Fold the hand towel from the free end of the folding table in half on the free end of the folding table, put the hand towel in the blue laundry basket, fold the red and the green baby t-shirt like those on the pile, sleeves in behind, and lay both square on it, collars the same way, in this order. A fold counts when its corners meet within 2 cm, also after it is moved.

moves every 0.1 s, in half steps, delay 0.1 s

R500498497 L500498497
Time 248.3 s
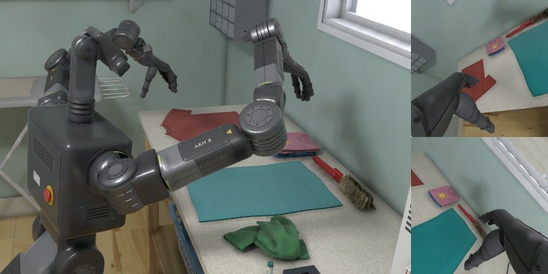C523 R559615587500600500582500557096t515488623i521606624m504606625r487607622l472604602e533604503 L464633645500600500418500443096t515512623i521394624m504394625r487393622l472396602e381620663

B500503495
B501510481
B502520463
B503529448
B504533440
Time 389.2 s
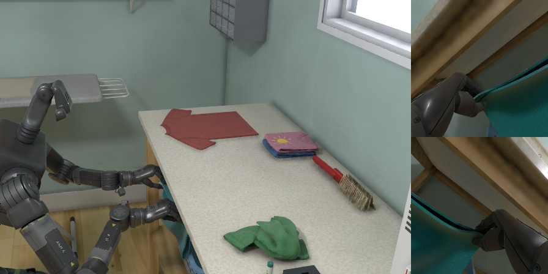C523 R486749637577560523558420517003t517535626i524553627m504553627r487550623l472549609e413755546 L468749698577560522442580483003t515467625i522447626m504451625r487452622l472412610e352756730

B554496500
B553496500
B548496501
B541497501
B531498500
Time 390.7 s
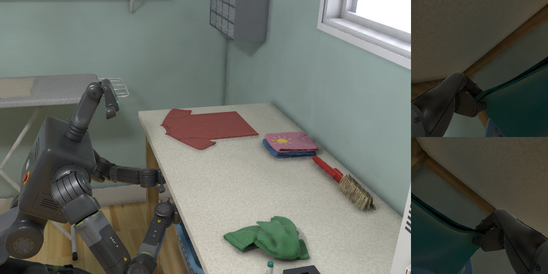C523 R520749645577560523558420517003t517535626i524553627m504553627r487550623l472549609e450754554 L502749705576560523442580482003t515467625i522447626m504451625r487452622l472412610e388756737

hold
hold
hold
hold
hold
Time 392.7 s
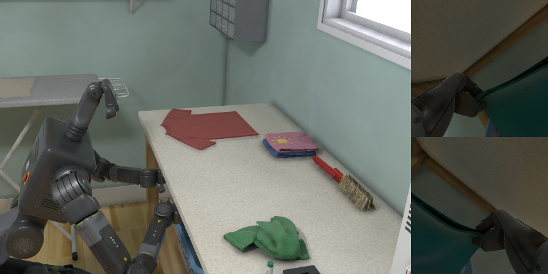C523 R520749645577560523558420517003t517535626i524553627m504553627r487550623l472549609e450754554 L502749705576560523442580482003t515467625i522447626m504451625r487452622l472412610e388756737

hold
hold
hold
hold
hold
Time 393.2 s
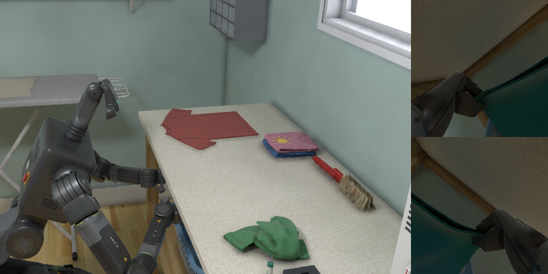C523 R520749645577560523558420517003t517535626i524553627m504553627r487550623l472549609e450754554 L502749705576560523442580482003t515467625i522447626m504451625r487452622l472412610e388756737

hold
hold
hold
hold
hold
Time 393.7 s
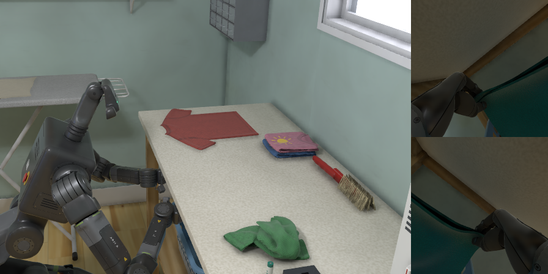C523 R520749645577560523558420517003t517535626i524553627m504553627r487550623l472549609e450755554 L502749705576560523442580482003t515467625i522447626m504451625r487452622l472412610e388756737

hold
hold
hold
hold
hold
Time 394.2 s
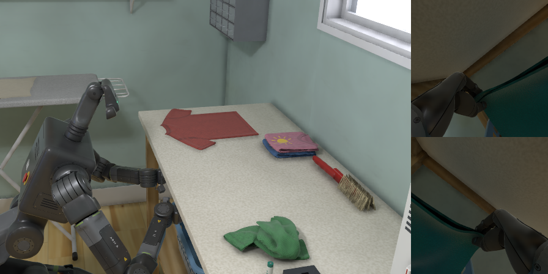C523 R520749645577560523558420517003t517535626i524553627m504553627r487550623l472549609e450755554 L502749705576560523442580482003t515467625i522447626m504451625r487452622l472412610e388756737

hold
hold
hold
hold
hold
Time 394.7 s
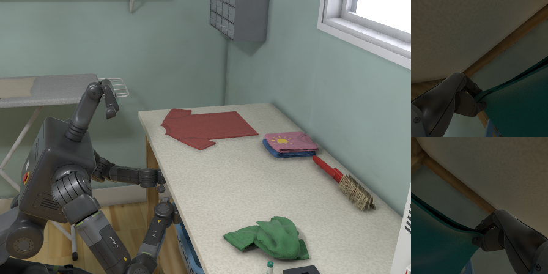C523 R520749645577560523558420517003t517535626i524553627m504553627r487550623l472549609e450754554 L502749705576560523442580482003t515467625i522447626m504451625r487452622l472412610e388756737

hold
hold
hold
hold
hold
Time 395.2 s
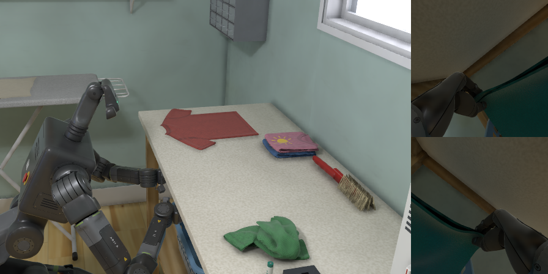C523 R520749645577560523558420517003t517535626i524553627m504553627r487550623l472549609e450754554 L502749705576560523442580482003t515467625i522447626m504451625r487452622l472412610e388756737

hold
hold
hold
hold
hold
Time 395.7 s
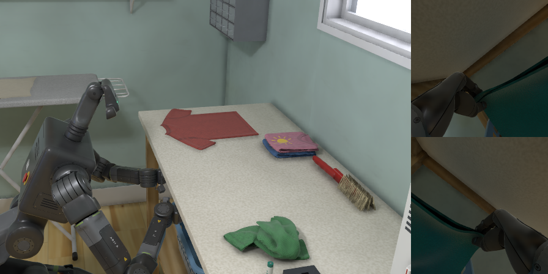C523 R520749645577560523558420517003t517535626i524553627m504553627r487550623l472549609e450755554 L502749705576560523442580482003t515467625i522447626m504451625r487452622l472412610e388756737

hold
hold
R516504504 L516504504
R531512508499500501500 L531512508499500501500
R541516509 L541516509500500503500
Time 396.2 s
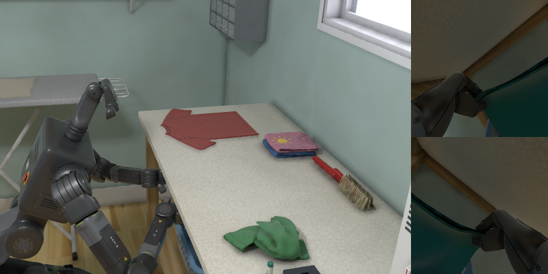C523 R523751646576560523558420517003t517535626i524553627m504553627r487550623l472549609e451754555 L505750706576561522442579482003t515467625i522447626m504451625r487452622l472412610e390756737

R540514511500500503500 L541516509500500503500
R540514511500500503500 L541514509500500503500
R538514509499500504500e519492518 L540514511e528492494
R538514509e519490518 L540514511499500501500
R540514511499500501500e517492520 L540514511499500501500
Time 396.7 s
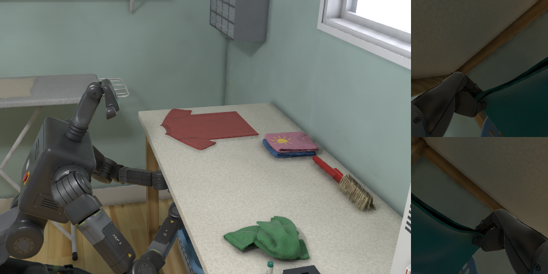C523 R534755649575563522560422518003t517534626i524553626m504553627r487550623l472549609e455753560 L516755709575563522440578482003t515467625i522447626m504451625r487452622l472412610e397755735

R538516509499500501500e516494521 L540514511499502504500
R537512508500500503500 L537514511
R523506505 L523506505
hold
R499498499
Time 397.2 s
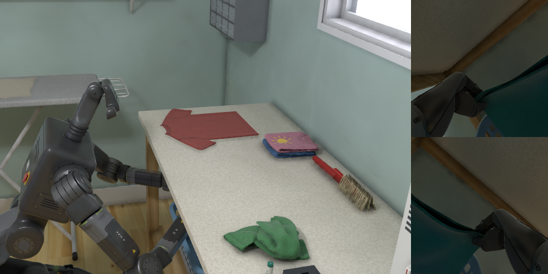C523 R541759651573564522562423518003t517534626i524553626m504553627r487549623l472549609e457752564 L523759711574564521438577482003t515467625i522447626m504451625r487453622l472412610e402754733

hold
hold
hold
hold
hold
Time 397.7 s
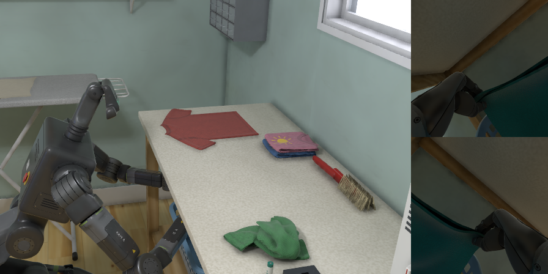C523 R541759651573564522562423518003t517534626i524553626m504553627r487550623l472549609e457752564 L523759711574564521438577482003t515467625i522447626m504451625r487453622l472412610e402754733

hold
hold
R509512503497500503500 L510512504500500503500
R520526505497500506500 L521526507499500507500
R526534508499500507500 L527536507497500509500
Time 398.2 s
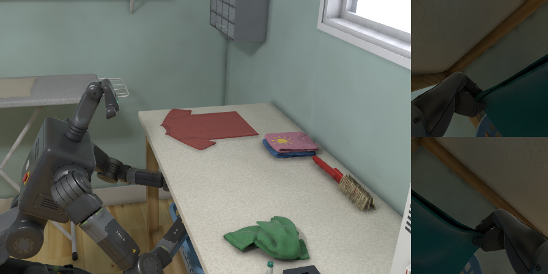C523 R543762652572566521563425519003t517534626i524553626m504553627r487549623l472549609e458752565 L525761712572566521437575482003t515467625i522447626m504451625r487453622l472412610e403754732

R527534507499500507500 L526534505497500509500
R527532507499500507500 L524534507499498507500
R527530507497500509500 L526532505497500506500
R526532508497500509500 L526534508497500509500
R524534507499500507500 L526532508497500509500
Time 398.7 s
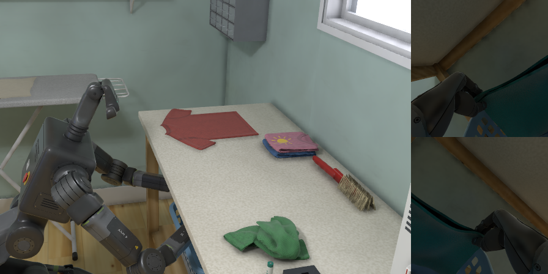C523 R550771654567571520568430520003t517534626i524553626m504552627r487549623l472549609e459752571 L532772714567571520431570480003t515467625i522448626m504451625r487453622l472412610e409753728

R524534507499500507500e513490527 L526532505499500507500
R527532507497500509500 L526534505499500507500
R527532507497500509500 L526534508497500509500e531488486
R524534507499500507500 L526534508497500509500
R524534507499500507500 L526532508499500507500
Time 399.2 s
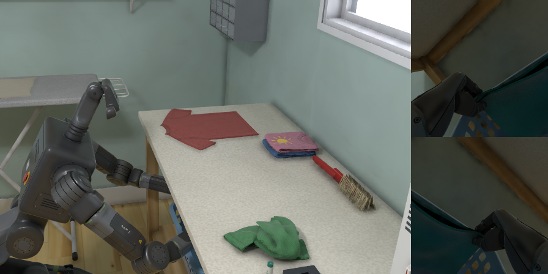C523 R557781656562576518573435522003t517534626i524553626m504552626r487549623l472549609e462750578 L539781716562577518427564478003t515467625i522448626m504451625r487453622l472412610e415751724

R526528505499500507500 L523528505499500507500
R514516503499500504500 L514516503
R503504500499500501500 L504504501499500501500
hold
R499496499
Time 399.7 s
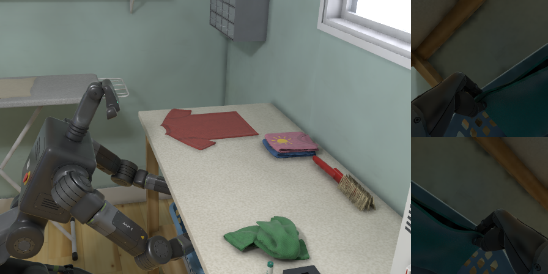C523 R560786657559579518575438522003t517534626i524553626m504552626r487549623l472549609e463748583 L543786717559579517424562478003t515468625i522448626m504451625r487453622l472412610e419750721

hold
hold
hold
hold
hold
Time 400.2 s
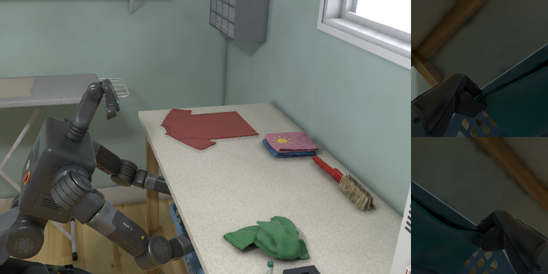C523 R560786657559579518575438522003t517534626i524553626m504552626r487549623l472549609e463748583 L543786717559579517424562478003t515468625i522448626m504451625r487453622l472412610e419750721

hold
hold
hold
hold
hold
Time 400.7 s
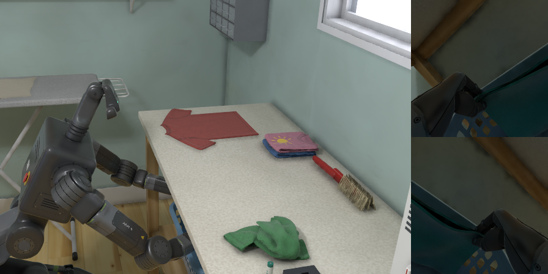C523 R560786657559579518575438522003t517534626i524553626m504552626r487549623l472549609e463748583 L543786717559579517424562478003t515468625i522448626m504451625r487453622l472412610e419750721

hold
hold
hold
hold
hold
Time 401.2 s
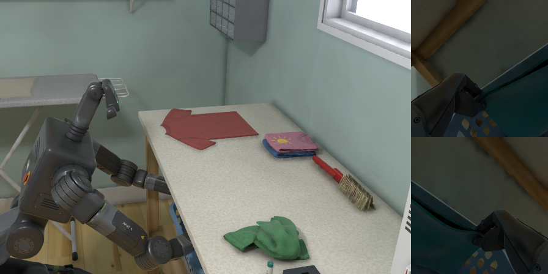C523 R560786657559579518575438522003t517534626i524553626m504552626r487549623l472549609e463748583 L543786717559579517424562478003t515468625i522448626m504451625r487453622l472412610e419750721

hold
R513504504500500503500 L514504503500500503500
R528510508499500504500 L528510508499500504500
R537512511499500504500 L537514511499500504500
R533516510499500504500 L533514510499500504500
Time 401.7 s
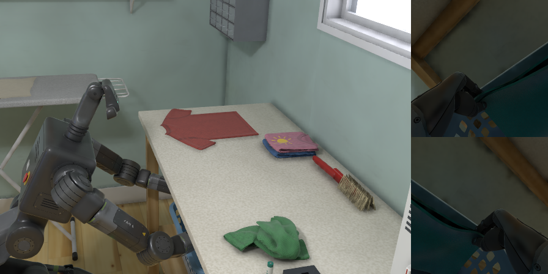C523 R564788658558580517577440523003t517534626i524553626m504552626r487549623l472549609e464747586 L547788718558580517423560478003t515468625i522448626m504451625r487453622l472412610e422749719

R513520504497500509500 L514518503497500509500
R491526497497500511500 L491526497497500511500
R480530495496500513500 L480530495497500514500
R479530493497500514500 L477530495497498514500
R476526493496500516500 L476526493496500513500
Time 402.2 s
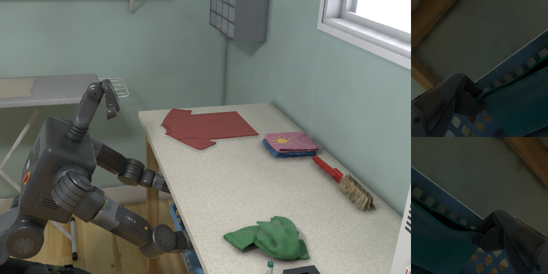C523 R565796658549586515582449524003t517534626i524552626m504552626r487549623l472549609e466744593 L547796718549586515418551476003t515468625i522448626m504451625r487453622l472412610e427746715

R472526492494500514500 L472526492494500514500
R472524492496500513500 L470524493496500516500
R472524489497500514500 L472524492497500514500
R473522490497500514500e503498491 L473524493497500514500e499496510
R472524492494500514500 L472524492494500514500
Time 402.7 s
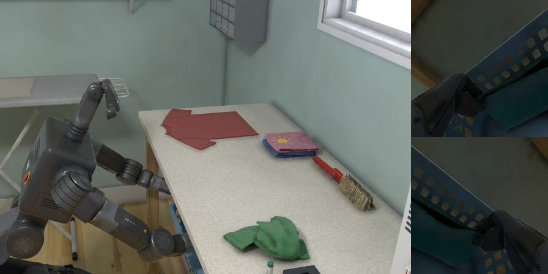C523 R557804656538592512588460526003t517534626i524552626m504552626r487549623l472549609e465746589 L540804716538592511412540474003t515468625i522449626m504451625r487453622l472412610e425747718

R472522492494500514500 L472522492494500514500
R472524492497500514500 L472524492497500514500
R472524492497500514500 L472524492497500514500
R472524492496500516500 L472524492496500516500
R472522492494500514500 L472524492494500514500
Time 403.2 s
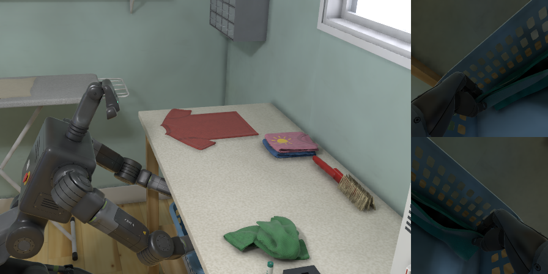C523 R550811654526596508592473527003t517533626i523552626m504552626r487549623l472549609e464747587 L532811714526596508408527473003t515469626i522449626m504452625r487454621l472412610e423747720

R472522492496500513500 L472522492496500513500
R472524492496500513500 L470522493497500514500
R474520492496500513500 L473520493496500513500
R474518492496500513500 L476518493496500513500
R474518492497500511500 L476518493497500511500
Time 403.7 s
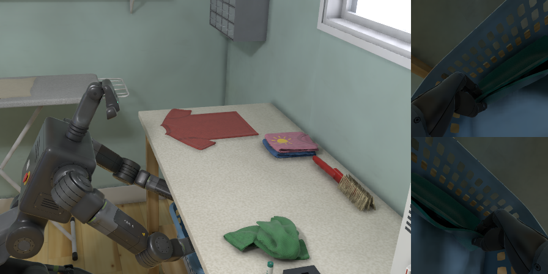C523 R544817652516599504595483528003t517533626i523552626m504551626r487549623l472549609e464748586 L526817712516599504405516472003t515469626i522449626m504452625r487454621l472412610e422748721

R473520493497500511500 L476518493497500511500
R476520493497500511500 L473520493497500511500
R476518493497500511500 L473518493497500511500
R476516493497500511500 L476518493497500511500
R484508496 L484510496
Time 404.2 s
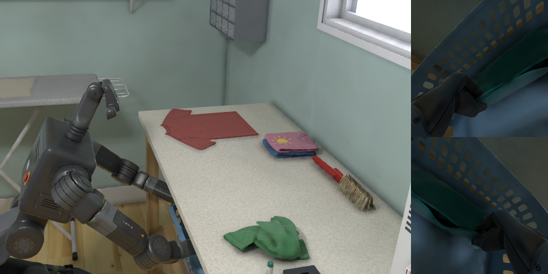C523 R537823650505600501596495528003t516533627i523551626m504551626r487548622l472549609e462750584 L519823710505600501404505472003t515469626i522450626m504452625r487454621l472412610e420749721

R493502499
L497496500499500501500
hold
hold
R499496499
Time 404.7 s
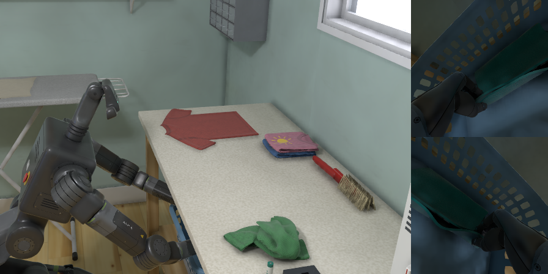C523 R536824649504600501596496528003t516533627i523551626m504551626r487548622l472549609e462750585 L518824710503600501404503472003t515469626i522450626m504452625r487454621l472412610e420749721

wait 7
R491502497499500504500 L491502497500500503500
R486506494499500507500e504494504 L486506494499500507500
R483510495497500509500e504494504 L483510495497500509500
R483508495497500509500 L483508495497500509500
R482510496497500509500 L482510496499500507500
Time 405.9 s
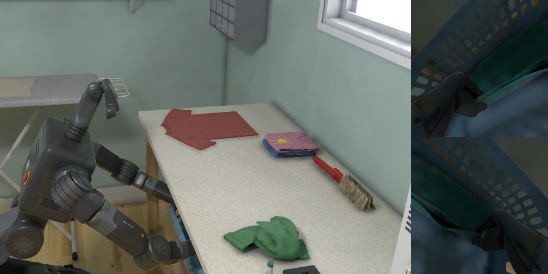C523 R533826648499600499596502528003t516533627i523551626m504551625r487548622l472549609e462749584 L515826709498600499404498472003t515469626i522450626m504452625r487454621l472412610e420750721

R482508496497500509500 L482508496499500507500
R483508495497500509500 L482508496497500509500
R483510495499500510500 L483508495497500509500
R482510493497500511500 L483510495496500510500e507494499
R480512495497500511500 L483508495497500511500
